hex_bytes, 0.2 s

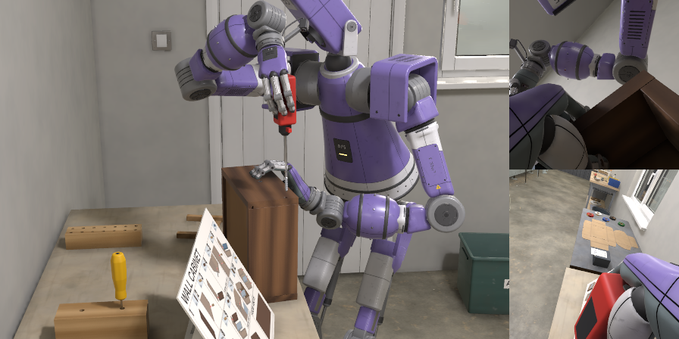R 73 317 1507, 26 96 -9, -17 -5 -98, 32, tips -4 21 121, 23 64 124, 6 73 126, -14 68 122. L 0 539 1676, -97 0 -26, 1 100 -4, 10, tips 16 -34 124, 26 -59 125, 4 -59 125, -12 -58 122. Base. Camera 791, 0 29 96, 100 1 0

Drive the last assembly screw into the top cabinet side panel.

7CB7E4841800800800D33800800800800800800800800800800800800800800800800800800FFF800800800800800800800800800800800800800800800
